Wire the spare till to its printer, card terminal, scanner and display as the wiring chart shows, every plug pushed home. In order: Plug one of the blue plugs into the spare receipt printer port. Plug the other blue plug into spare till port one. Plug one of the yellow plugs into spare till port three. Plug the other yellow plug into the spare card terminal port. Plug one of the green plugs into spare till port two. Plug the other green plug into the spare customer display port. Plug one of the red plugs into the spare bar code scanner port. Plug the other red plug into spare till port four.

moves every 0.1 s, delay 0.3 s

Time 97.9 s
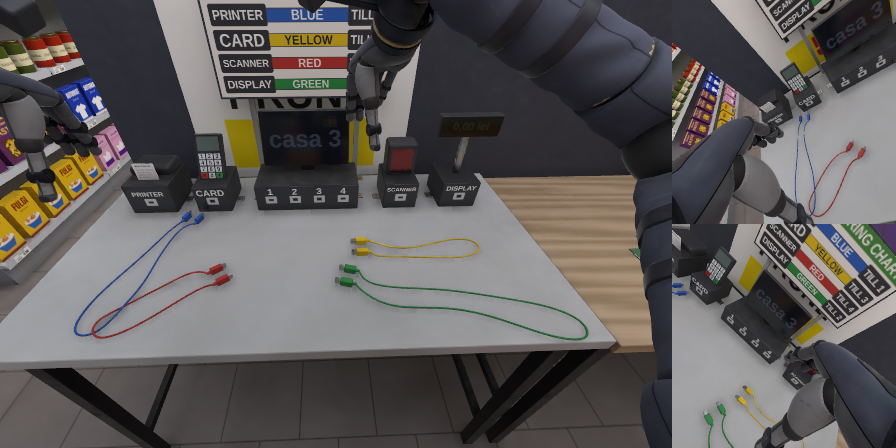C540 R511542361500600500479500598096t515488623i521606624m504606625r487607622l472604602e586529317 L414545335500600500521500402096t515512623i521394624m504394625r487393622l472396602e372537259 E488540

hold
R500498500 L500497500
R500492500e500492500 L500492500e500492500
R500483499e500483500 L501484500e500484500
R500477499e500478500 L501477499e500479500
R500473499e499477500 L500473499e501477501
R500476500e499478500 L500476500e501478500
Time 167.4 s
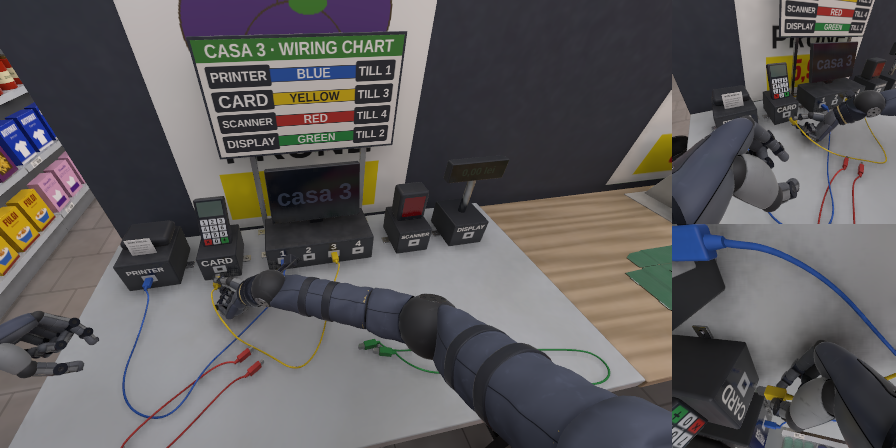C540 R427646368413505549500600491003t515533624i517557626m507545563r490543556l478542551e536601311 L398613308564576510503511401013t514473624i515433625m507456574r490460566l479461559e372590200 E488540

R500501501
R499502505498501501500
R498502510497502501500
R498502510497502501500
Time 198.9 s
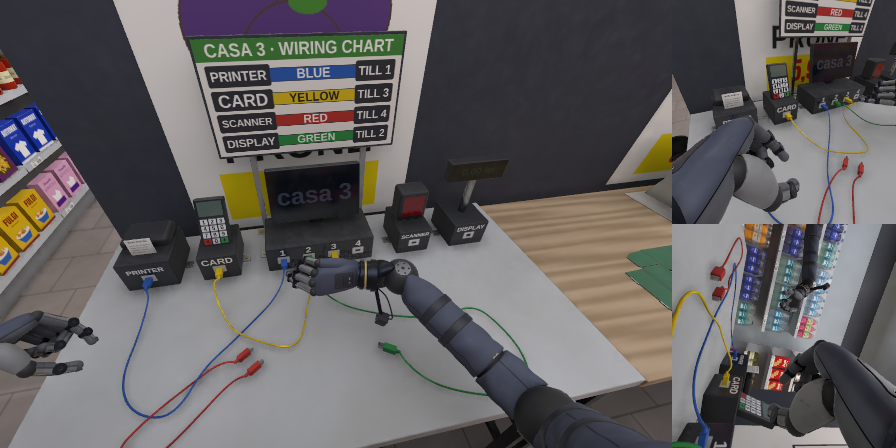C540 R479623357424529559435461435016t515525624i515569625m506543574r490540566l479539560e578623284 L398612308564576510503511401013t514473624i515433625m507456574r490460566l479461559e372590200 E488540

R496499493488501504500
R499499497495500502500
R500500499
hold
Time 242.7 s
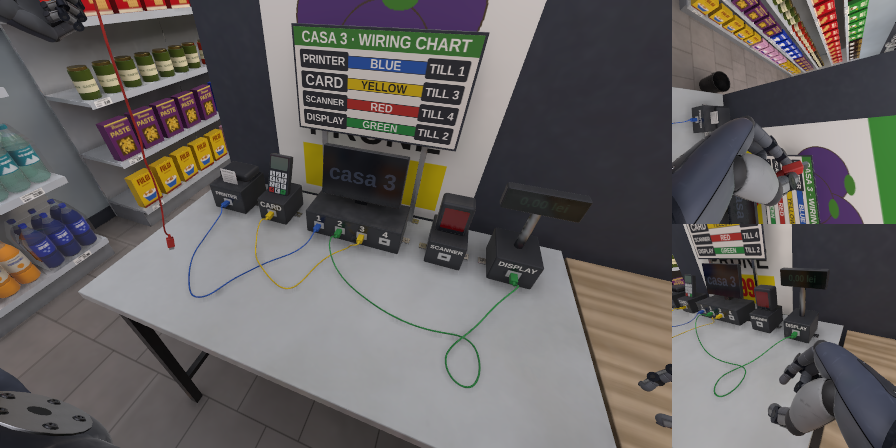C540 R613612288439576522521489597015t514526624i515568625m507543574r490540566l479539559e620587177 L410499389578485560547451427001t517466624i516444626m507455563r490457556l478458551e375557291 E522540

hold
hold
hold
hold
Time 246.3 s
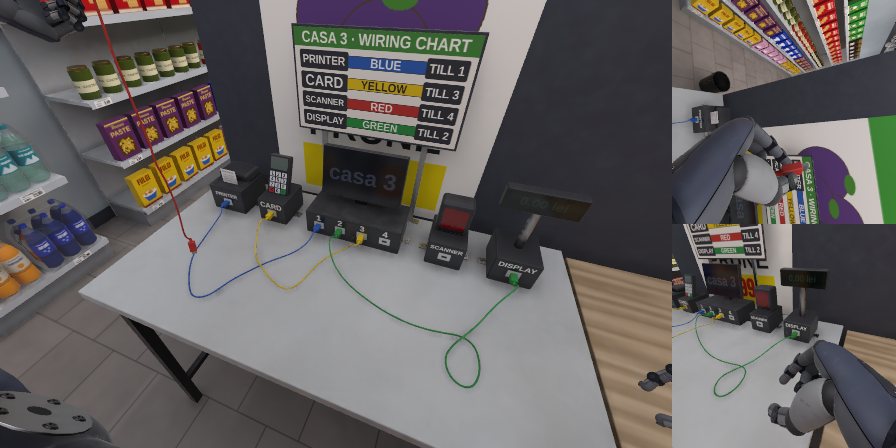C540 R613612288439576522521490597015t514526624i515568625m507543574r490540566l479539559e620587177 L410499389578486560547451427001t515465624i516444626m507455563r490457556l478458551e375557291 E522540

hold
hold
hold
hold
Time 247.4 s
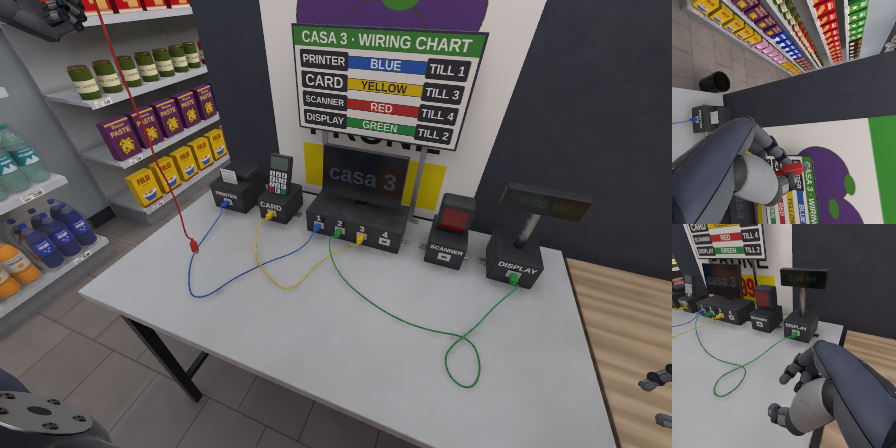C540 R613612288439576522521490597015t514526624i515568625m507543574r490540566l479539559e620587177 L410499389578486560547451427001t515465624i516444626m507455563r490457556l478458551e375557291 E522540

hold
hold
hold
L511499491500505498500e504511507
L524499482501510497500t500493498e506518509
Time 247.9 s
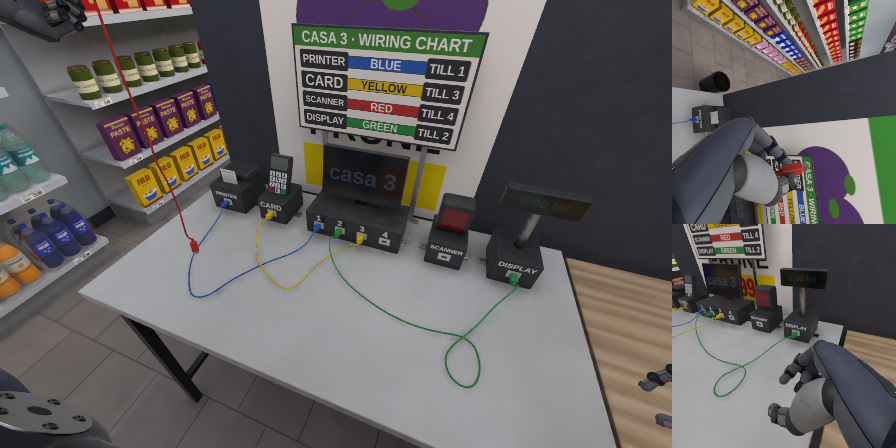C540 R613612288439576522521490597015t514526624i515568625m507543574r490540566l479539559e620587177 L410499389578486560547451427001t515466624i516444626m507455563r490457556l478458551e375557291 E522540

L533499476501514496500
L539500471500517496500t501491497i502511496
L541499469500518496500t501489497i502512496
L542500469500518497500t502487496i503514495
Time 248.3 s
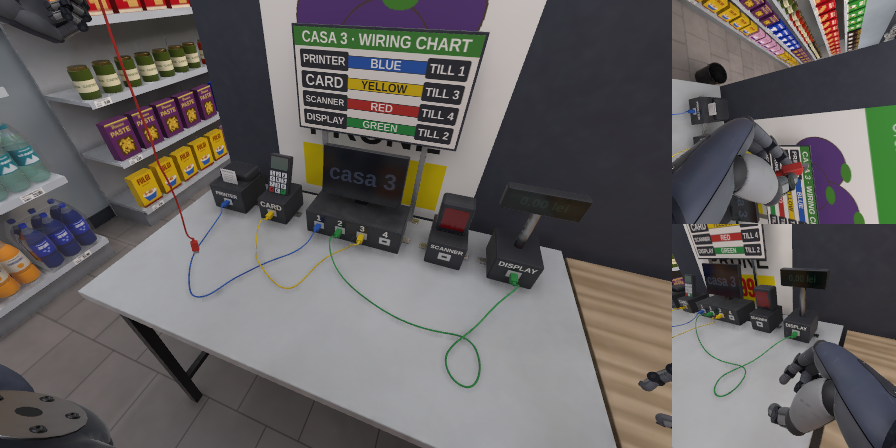C540 R613612288439576522521490597015t514526624i515568625m507543574r490540566l479539559e620587177 L417499383584482552538450422001t515466624i516444626m507455563r490457556l478458551e377563294 E522540

L543502471500517497500t502486495i503516494
L544504472499517498500t503484494i503517492
L545506473498516498500t503483494i502518492
L545509474498515499500
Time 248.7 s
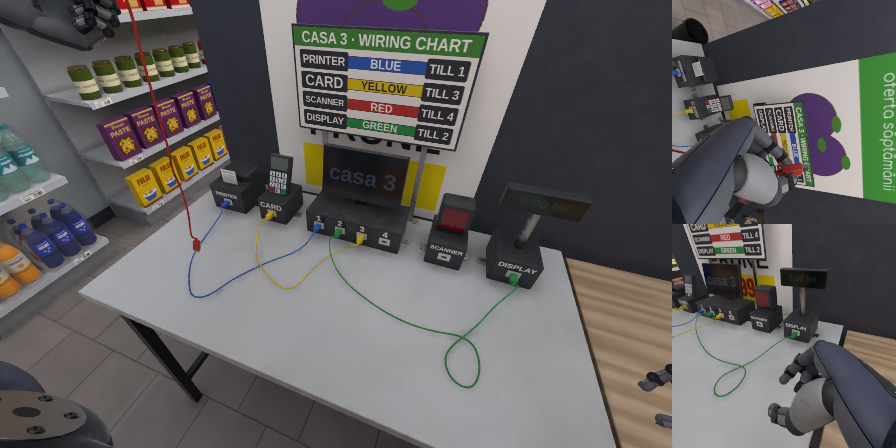C540 R613612288439576522521490597015t514526624i515568625m507543574r490540566l479539559e620587177 L434499370592478532517449416001t514465624i517445626m507455563r490457556l478458551e379567297 E522540

L545513475497514500500
L545516477496514500500
L544521480496513501500
L542525482495511501500
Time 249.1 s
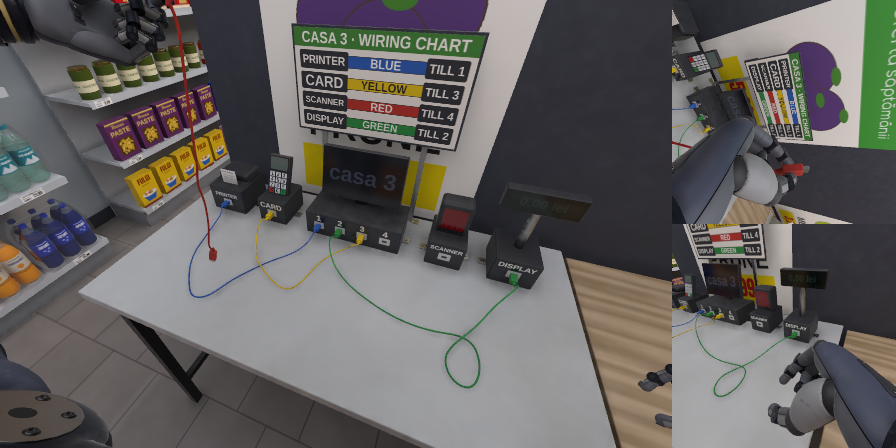C540 R613612288439576522521490597015t514526624i515568625m507543574r490540566l479539559e620587177 L454502357597476510495447416000t514465624i518445625m507455563r490457556l478458551e380569298 E522540

L540529483494510501500
L539533485493510502500
L537536487493509503500t505483494i502517493
L536538489493508503500
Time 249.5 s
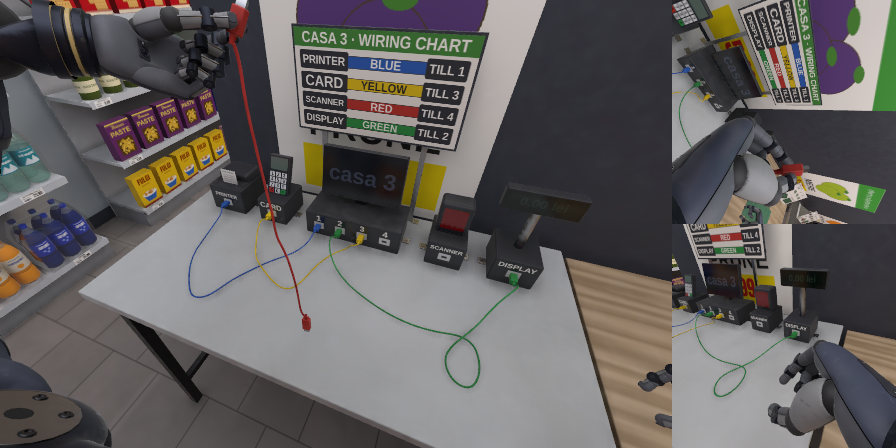C540 R613612288439576522521490597015t514526624i515568625m507543574r490540566l479539559e620587177 L475512346597477491479440423000t514465624i518445625m507455563r490457556l478458551e382570300 E522540

L535539491492507503500
L534540492491507503500
L534542493491506503500i499518492
L533543495491505503500t505486495i498516493
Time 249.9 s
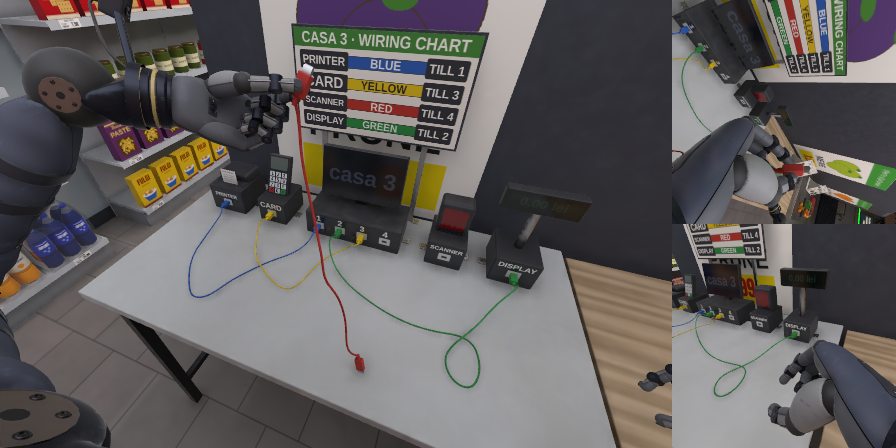C540 R613612288439576522521489597015t514526624i515568625m507543574r490540566l479539559e620587177 L492529340596479481471431434000t515465624i521445626m507455563r490457556l478458551e385573303 E522540

L532543496491504503500t505484495i496518492
L531543497491504504500t506483494i496519491
L530543499491503504500t506483494i499518492
L530544501490502504500t506483494
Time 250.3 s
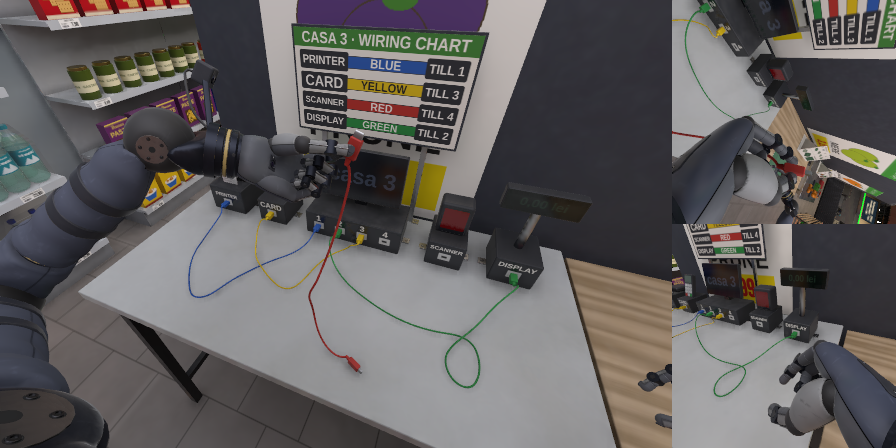C540 R613612288439576522521490597015t514526624i515568625m507543574r490540566l479539559e620587177 L507547337595479475469421447000t515465623i521445626m507455563r490457556l478458551e393582309 E522540

L530545502490501504500i502516493
L530545503491500504500
L529544505491499505500
L529544506491498505500
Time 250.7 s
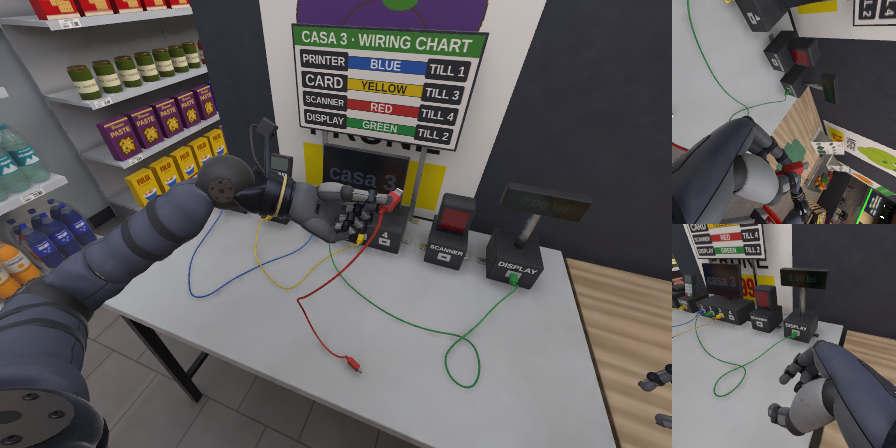C540 R613612288439576522521490597015t514526624i515568625m507543574r490540566l479539559e620587177 L521567336595481474471413460000t519466624i516445625m507455563r490457556l478458551e403592312 E522540

L529544508491497505500t500483493
L528543510491496505500
L528542512491495505500
L528543513491494506500
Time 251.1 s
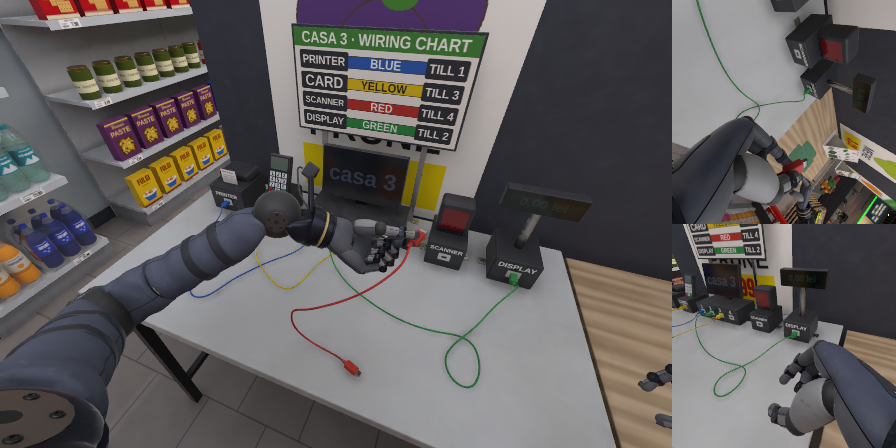C540 R613612288439576522521490597015t514526624i515568625m507543574r490540566l479539559e620587177 L535587339596484477478407472000t520465624i516445625m507455563r490457556l478458551e415601314 E522540

L527543515491492506500
L525542518491490506500t499484495i503517493
L524541520491490506500
L522540523491489506500
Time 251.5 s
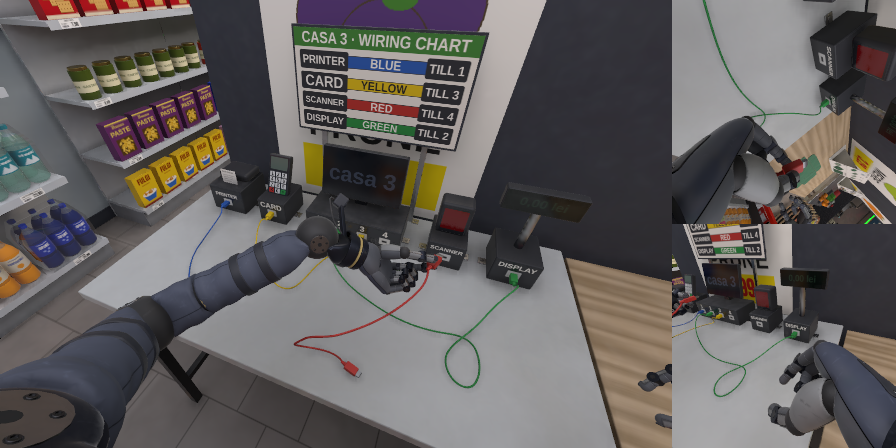C540 R613612288439576522521490597015t514526624i515568625m507543574r490540566l479539559e620587177 L546604344598488485485403483000t519465623i516445625m507455563r490457556l478458551e425606314 E522540

L520539526491487507500e530504502
L519538529492487507500e532501503
L518535533492487506500e535499504
L517531536493487505500e538495504
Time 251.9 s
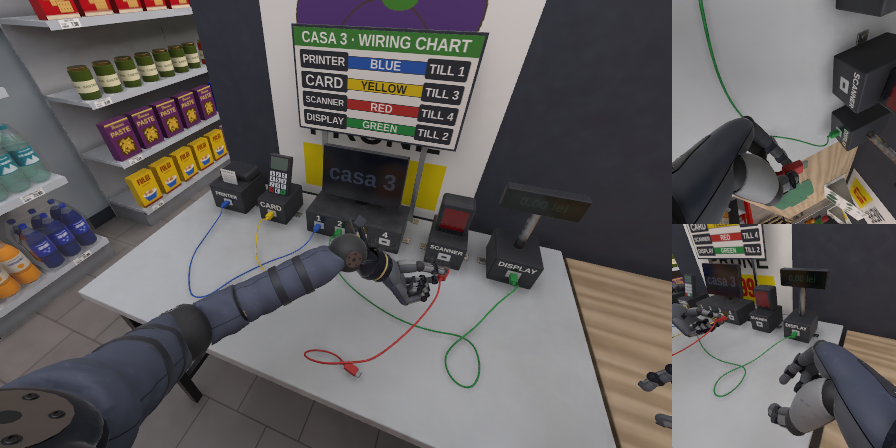C540 R613612288439576522521489597015t514526624i515568625m507543574r490540566l479539559e620587177 L558626355600497504497400497000t517465624i516445625m507455563r490457556l478458551e442612314 E522540

L515523534495491503500e534489507
L512516530497495502500e529486508
L508511524
L505506517
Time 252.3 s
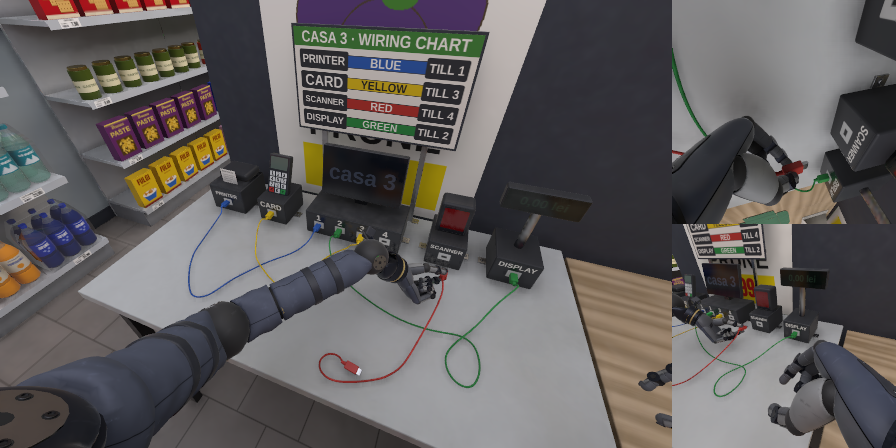C540 R613612288439576522521490597015t514526624i515568625m507543574r490540566l479539559e620587177 L566641370597507521505400509000t517465624i516445625m507455563r490457556l478458551e457609316 E522540

L502503509
Lt500486495i503515494
Lt499491497i501509497
Lt499493498i501508497
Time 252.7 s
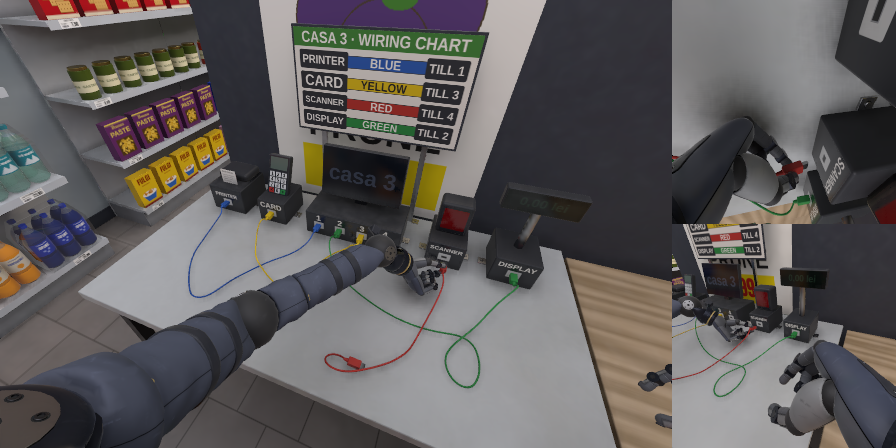C540 R613613288439576522521490597015t514526624i515568625m507543574r490540566l479539559e620587177 L570646378597508524506401511000t517465624i516445625m507455563r490457556l478458551e465606317 E522540

hold
hold
L501501504501499501500
L503502509503499502500
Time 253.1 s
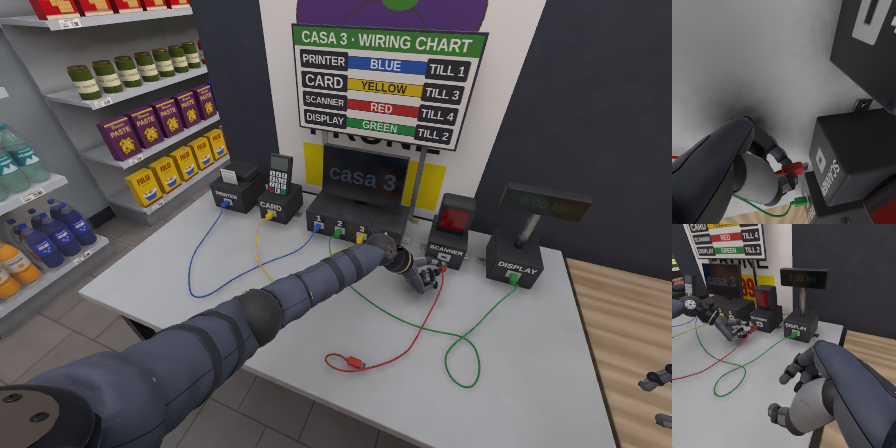C540 R613612288439576522521490597015t514526624i515568625m507543574r490540566l479539559e620587177 L570646379597508524506401510001t515466624i516444626m507455563r490457556l478458551e466606318 E522540

L504502509503500501500
L503502506502500501500
hold
hold
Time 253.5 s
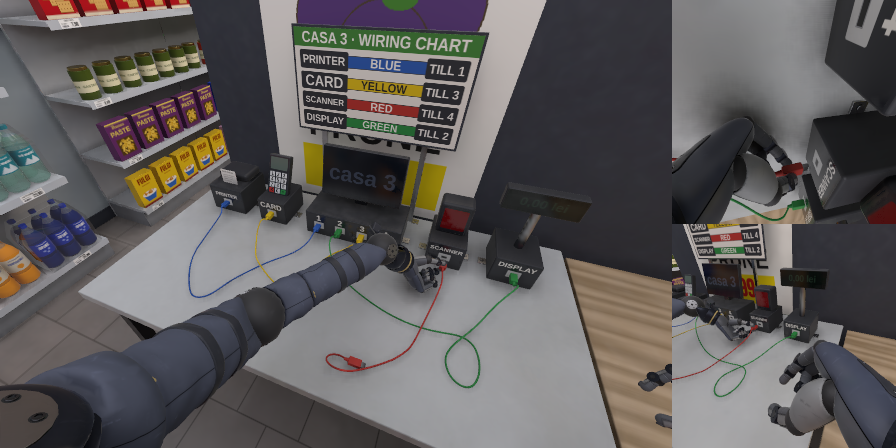C540 R613612288439576522521489597015t514526624i515568625m507543574r490540566l479539559e620587177 L571646382596509525507401508001t515466624i516445625m507455563r490457556l478458551e469604318 E522540

hold
L499500502
L499500503
L500500503
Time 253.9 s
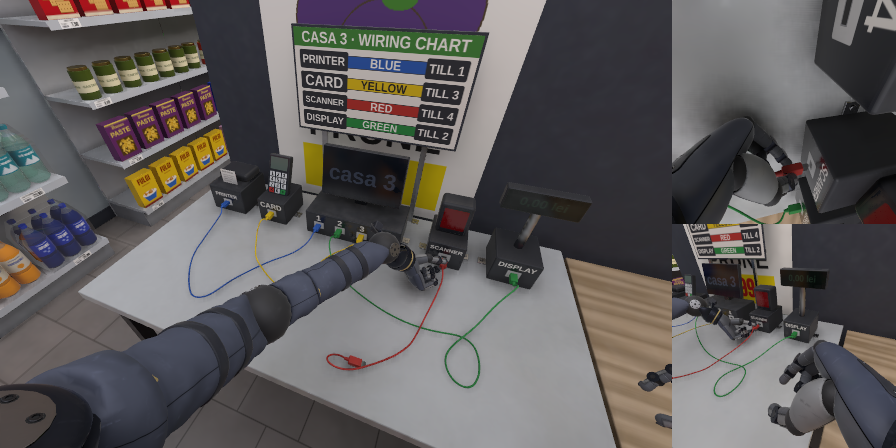C540 R613612288439576522521489597015t514526624i515568625m507543574r490540566l479539559e620587177 L571647383596509525508401507001t515466624i516445625m507455563r490457556l478458551e470604318 E522540

L500500503
L501499503
L501499503
L501499503
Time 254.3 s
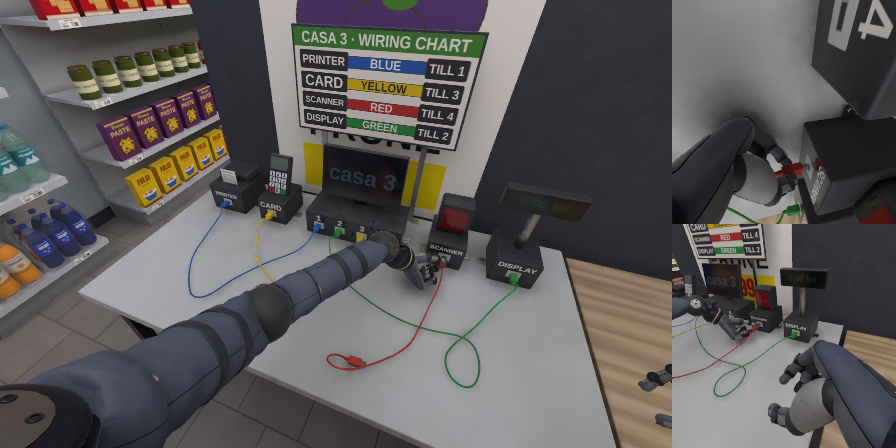C540 R613612288439576522521490597015t514526624i515568625m507543574r490540566l479539559e620587177 L571647384596510525508401507001t515466624i516445625m507455563r490457556l478458551e471603318 E522540

Lt503490497i502509497
Lt503488496i502511496
Lt503487496i502513495
Lt504483494i503518493
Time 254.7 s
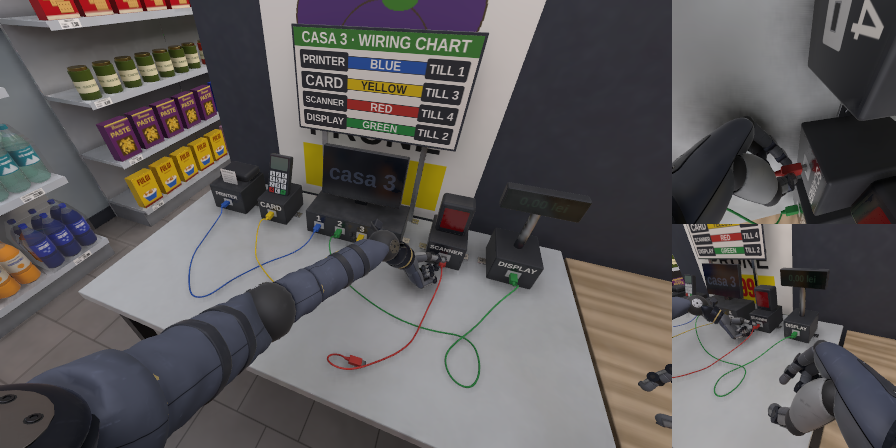C540 R613612288439576522521489597015t514526624i515568625m507543574r490540566l479539559e620587177 L571647385596510525508401507001t514466624i516445625m507455563r490457556l478458551e472602318 E522540

L502499504t505473488i505527486r500500501
L503498507t505469485i506531483
L503496509t506470486i506532483r499500500
L504495510i506532482
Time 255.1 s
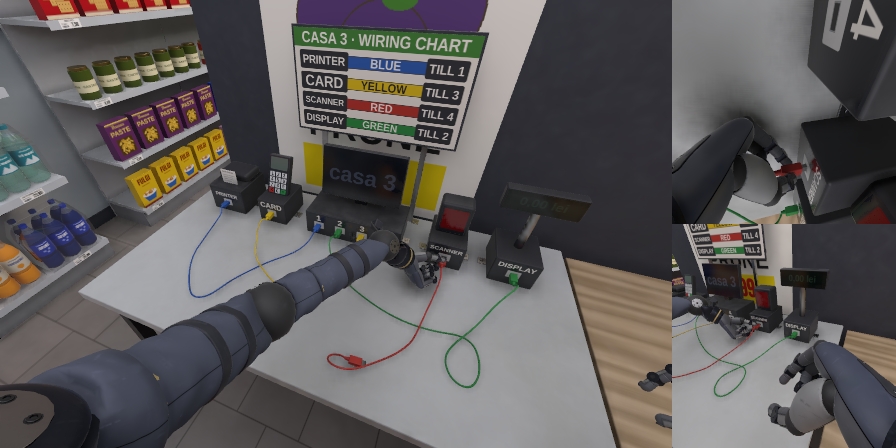C540 R613612288439576522521489597015t514526624i515568625m507543574r490540566l479539559e620587177 L571647385596510525508401507000t514464623i517445626m507455563r490457556l478458551e473602319 E522540

hold
Li507533482
hold
hold
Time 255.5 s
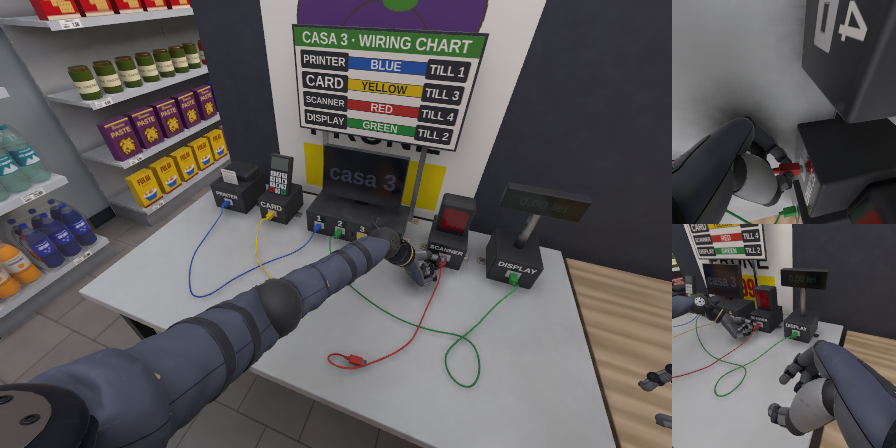C540 R613612288439576522521489597015t514526624i515568625m507543574r490540566l479539559e621587177 L572647387596510524509401507000t512462622i516443626m507455563r490457556l478458551e475601319 E522540

L505494507t510470485i508536479
L507493509i508537478
L508492509t507469484
L507492507
hold
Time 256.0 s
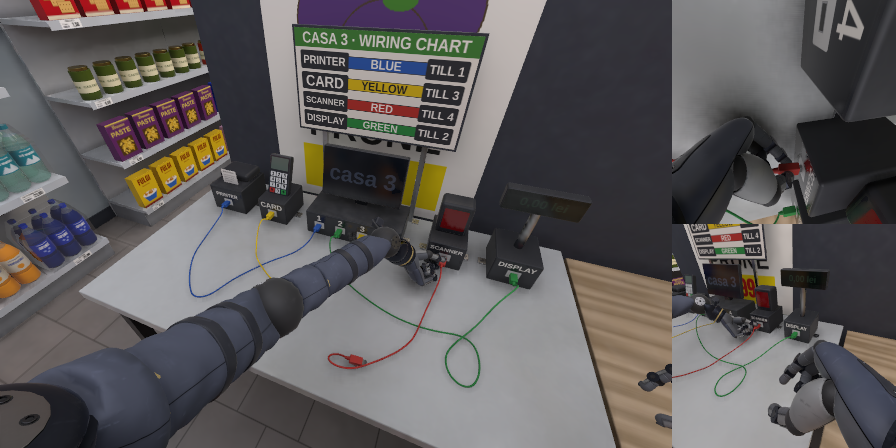C540 R613612288439576522521489597015t514526624i515568625m507543574r490540566l479539559e621587177 L572647387596511524509401507000t513462622i516443626m507455563r489457556l478458551e475600319 E522540

hold
hold
L502497503
L500500501
L499501499
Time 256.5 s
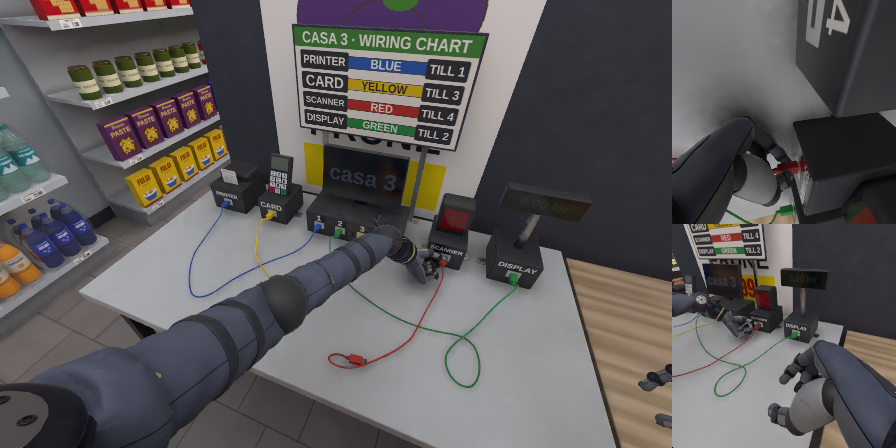C540 R613612288439576522521489597015t514526624i515568625m507543574r490540566l479539559e621587177 L573646388596511525509401508000t512461622i516442626m507455563r489457556l478458551e477599319 E522540

L499500498
hold
L499500499t505475489i506531484m500500499r500500499
Lt503483494i504524490l500499499
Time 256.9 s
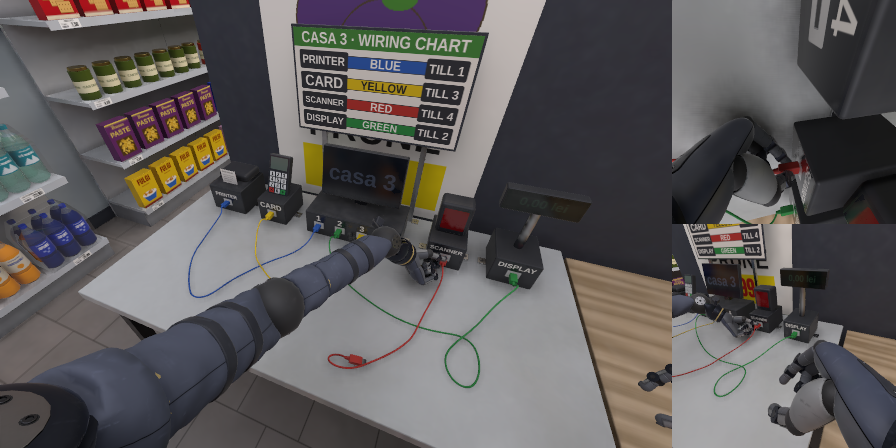C540 R613612288439576522521490597015t514526624i515568625m507543574r490540566l479539559e620587177 L572647387596510525508401507000t513462622i516443626m507455563r489457556l478458551e475601319 E522540

Lt503485495i504521492l500500499
Lt502487495i502517493
Lt501494498i501505498l500500501
Lt500500499i500499500
Lt500501500i500498500
